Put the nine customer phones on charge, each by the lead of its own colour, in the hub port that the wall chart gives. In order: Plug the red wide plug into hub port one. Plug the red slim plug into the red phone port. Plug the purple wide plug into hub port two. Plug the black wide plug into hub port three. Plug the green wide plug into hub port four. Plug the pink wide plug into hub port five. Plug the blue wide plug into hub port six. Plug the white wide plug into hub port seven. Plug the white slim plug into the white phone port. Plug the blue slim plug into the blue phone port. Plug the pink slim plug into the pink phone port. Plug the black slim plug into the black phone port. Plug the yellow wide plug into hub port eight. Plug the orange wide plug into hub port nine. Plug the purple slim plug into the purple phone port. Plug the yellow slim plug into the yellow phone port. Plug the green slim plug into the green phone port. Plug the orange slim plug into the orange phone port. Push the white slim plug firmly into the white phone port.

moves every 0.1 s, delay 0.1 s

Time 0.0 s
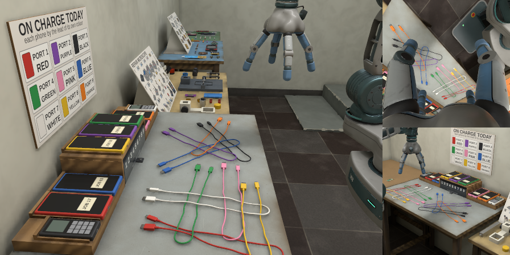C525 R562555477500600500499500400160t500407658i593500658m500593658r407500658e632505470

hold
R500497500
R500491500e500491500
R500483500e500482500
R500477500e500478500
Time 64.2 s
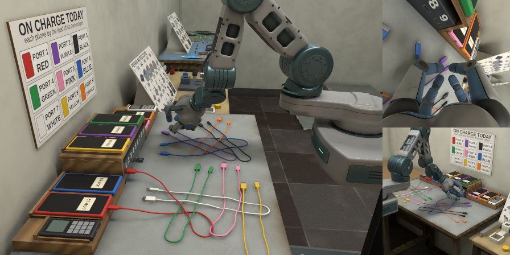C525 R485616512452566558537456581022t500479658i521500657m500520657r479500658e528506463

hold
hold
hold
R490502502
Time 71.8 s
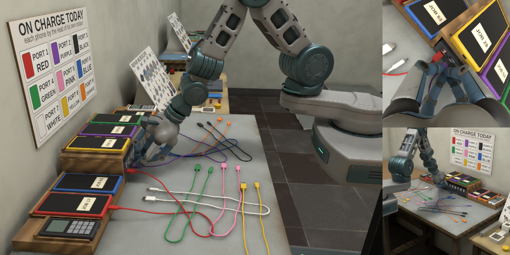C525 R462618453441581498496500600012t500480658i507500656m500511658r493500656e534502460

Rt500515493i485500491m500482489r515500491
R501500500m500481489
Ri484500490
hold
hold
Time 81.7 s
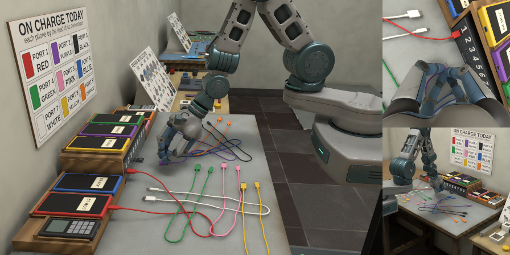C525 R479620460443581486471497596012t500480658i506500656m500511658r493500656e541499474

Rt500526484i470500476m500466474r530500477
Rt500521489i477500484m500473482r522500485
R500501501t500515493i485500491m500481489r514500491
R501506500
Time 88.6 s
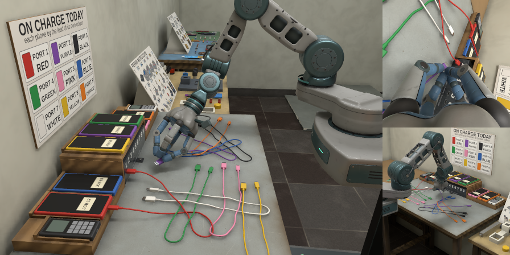C525 R476616457445563446417455532012t500480658i508500658m500511658r491500656e542513500

hold
hold
R504497499499504499500
R507494497499510497500
R509492495499514496500
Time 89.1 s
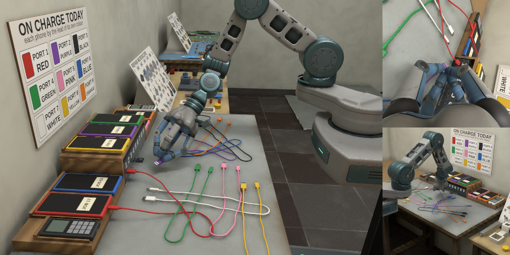C525 R477616457444563447417455534012t500480658i508500658m500511658r491500656e543512499

R509492494499516495500t500515492i480500487m500478486r516500490e512478477
R507493495498518495500t500518491i476500484m500474483r520500487
R505494496498518495500t500520489i473500481m500471480r523500484
R501497495498518495500t500523487i469500478m500468477r526500481
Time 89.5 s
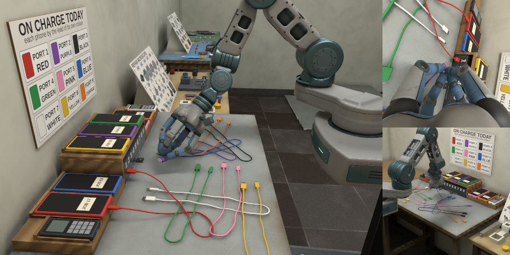C525 R480612456437566459425462553012t500480658i508500658m500511658r492500656e547504491

R499499495497518495500t500525485i467500474m500465473r529500478
R497500495496519495500t500527483i464500471m500462470r531500475
R496501496497519495500
R494502496497518496500e499496471
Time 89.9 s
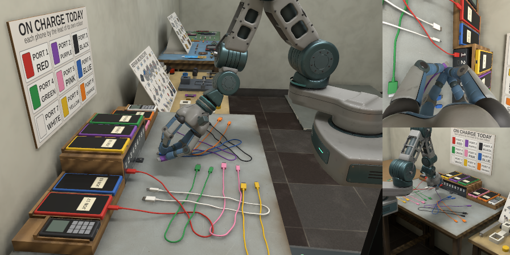C525 R480612454433569473439471573011t500480658i507500657m500510658r493500655e546499479

R493502496496518496500r530500477e498499473
R491503497495519497500e495502473
R488505495496519497500e492504471
R485508496496518497500
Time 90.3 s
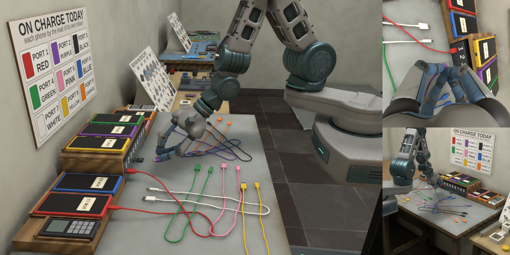C525 R477613453432572486459479589011t500480658i507500657m500510658r494500654e545498468

R483509497496517498500
R484509498496515499500
R487507498497511499500
R493504499499506499500t500525485i467500474m500465473r527500480
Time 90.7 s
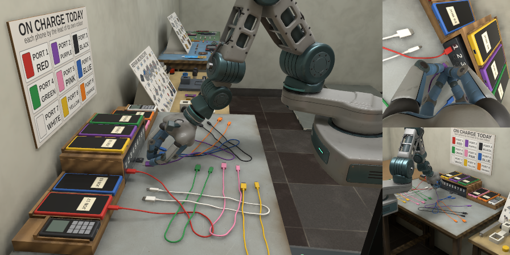C525 R471616452432574497482487597011t500480658i507500657m500510658r494500654e539501458

Rt500523487i470500477m500468476r523500483
Rt500517491i477500485m500475484r516500490
Rt500514493i482500489m500480488r512500494
hold
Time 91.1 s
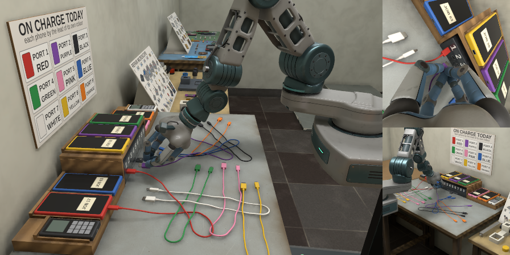C525 R469617452433574500487488598012t500480658i507500657m500511658r494500654e538502456

Rr512500493
hold
hold
hold
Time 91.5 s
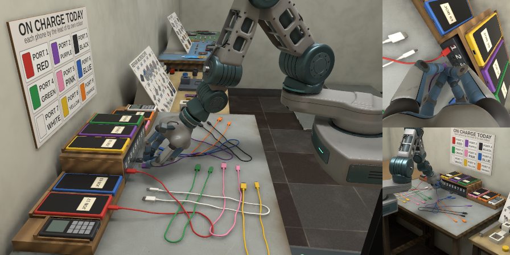C525 R469617452433574500487488598012t500480658i508500658m500511659r493500655e538502456

hold
R495502502493502500500
R489503504487503500500
R486503505485503501500t500515492i479500487m500477486r514500491
R487503504486503501500t500518491i476500484m500474483r518500489
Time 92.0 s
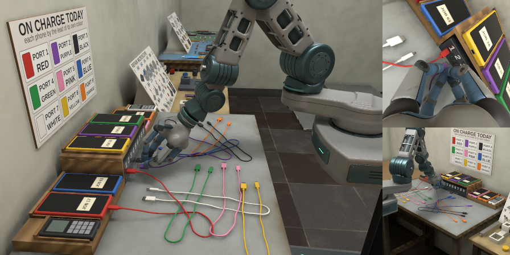C525 R467618452433574495489497599012t500480658i508500658m500511659r493500655e537503460

R490502503490502500500t500520489i473500481m500470480r521500486
R493501503494500500500t500523487i469500477m500467476r524500482
R495500501t500522488i471500479m500469478r522500484
Rt500516492i479500486m500477485r514500491
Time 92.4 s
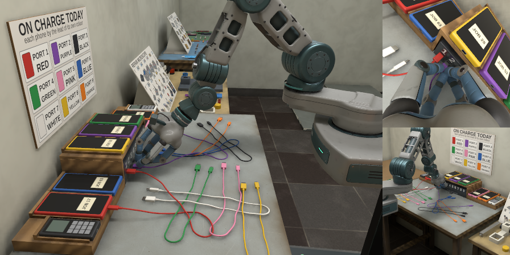C525 R462619453432572486492511599012t500480658i507500658m500511659r494500654e534506468

R498500500t500514494i482500489m500480488r511500494
R498500500t500514493
R498500500t500515492i480500487m500477486r514500492
R497500500t500518491i476500484m500474483r517500489
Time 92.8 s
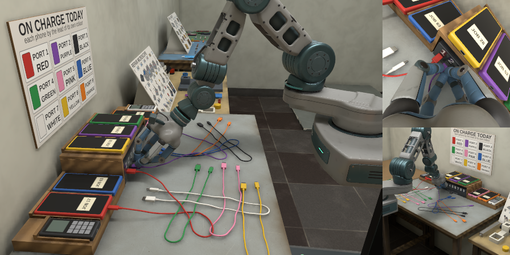C525 R462619453432572485491512599013t500480658i508500658m500511659r493500655e534506469

Rt500520489i473500481m500470480r521500486
R497500500500501501500t500523487i469500477m500467476r524500483
Rt500525485i467500474m500464473r527500480
Rt500527483i464500470m500461469r529500477
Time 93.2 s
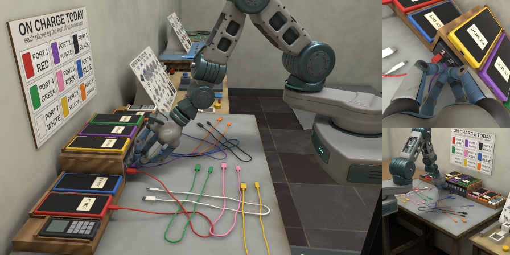C525 R461619453432572486492512599012t500480658i507500658m500511659r494500654e534506469

hold
R497499500
Ri464500471m500462470
hold
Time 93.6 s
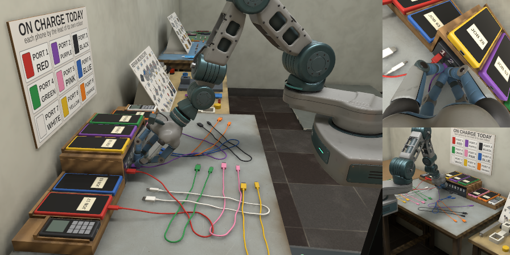C525 R461619453432572486492512599012t500480658i507500657m500511658r494500654e534506468

R496500500
hold
hold
R495499500
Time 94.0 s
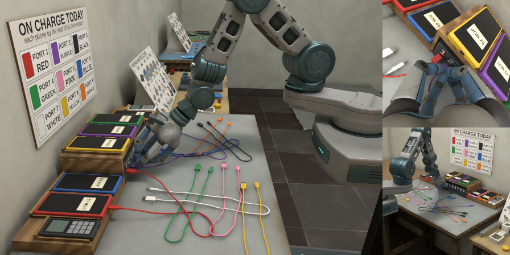C525 R461619453432572486492512599012t500480658i507500657m500511658r494500654e534506469

R494499500
R493499500
R493500500
hold
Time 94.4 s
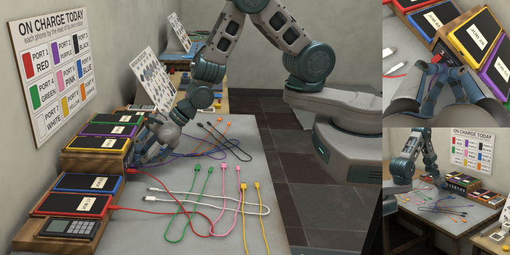C525 R461619453433573486492512599012t500480658i507500657m500511658r494500654e534506469

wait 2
R494499500
R493499500
R492499501
hold
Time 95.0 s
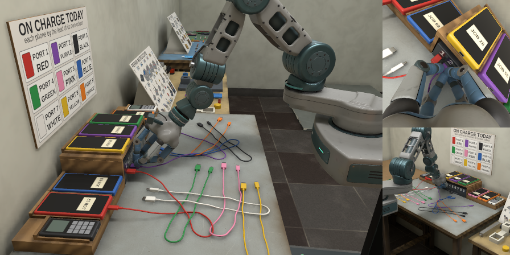C525 R461619453433573485492512599012t500480658i507500657m500511658r494500654e534506469

R492499501
hold
hold
R491500501
R490500501
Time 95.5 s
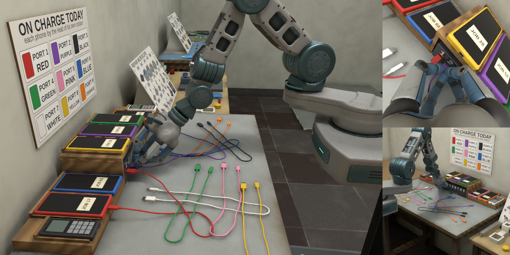C525 R460619453433573485491512599012t500480658i507500657m500511658r494500654e534506469

hold
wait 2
R493499500
hold
R495499500
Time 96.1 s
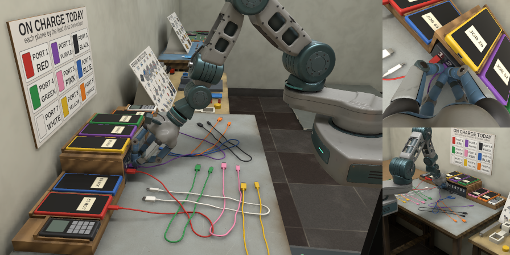C525 R459619453433573485492512599012t500480658i507500657m500511658r494500653e533507469

R497499500t500527484i465500471r528500478
R498499500t500521488i475500480m500472479r519500486
R497498499500501503500t500508496i496500494m500493493r500500498
R497496499500501505500t500500499i512500499m500509498r486500503
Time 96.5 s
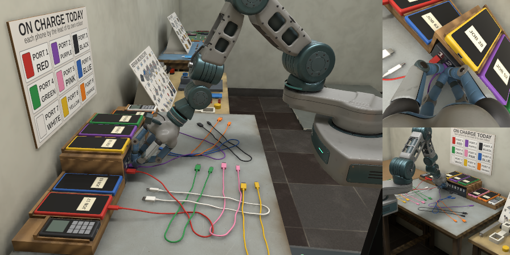C525 R459619453432572486492512599012t500480658i507500657m500511658r494500653e533507469

R498495498501500507500t500498500i514500501m500510500r483500505
R499494497501500508500r482500505
R501494497500500508500i512500504m500505501r486500504
R504492497500500505500i512500504r489500503
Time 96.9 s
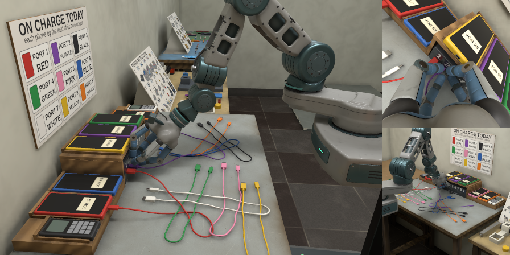C525 R459617453426566487491510599021t500479657i513500654m500519657r482500656e533507467

R507490498i512500504
R511485498i511500503r499500501
R514484499i504500501r504500499
R510490499i498500500r506500499
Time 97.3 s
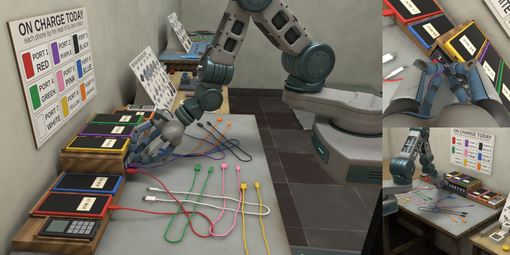C525 R462613452424563487491510599024t500478658i524500658m500521658r472500659e536504466

Ri496500499
R500500500i496500499r503500499
hold
R501499502t500501499i497500499m500498499r503500499
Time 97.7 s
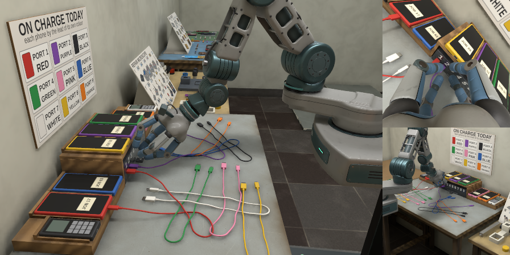C525 R464610452424563487491510599024t500478658i523500658m500521658r478500658e539501466

R506495510502503500500t500501500i498500500m500499500r501500500
R513489519504507499500r501500500
R520484528506510499500e521485496
R524483534508512498500e528485499
